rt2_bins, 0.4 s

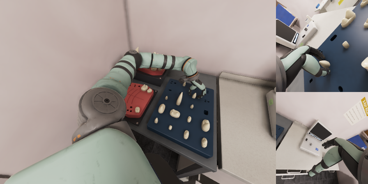R 429 -172 489, 0 0 -100, 100 0 0, 81, tips 13 -10 103, 18 89 104, 3 90 105. L 548 240 18, 0 0 -100, -49 87 0, 33, tips 13 -17 104, 20 -62 105, 6 -62 105. Base. Head 58 44. Camera 69 71 468, 33 62 -71, 85 -52 -6

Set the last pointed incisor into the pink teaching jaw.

0 128 128 128 128 128 128 0 128 128 128 128 128 128 128 128 128 128 128 126 128 128 128 164 128 125 128 128 130 128 128 131 128 128 128 128 128 128
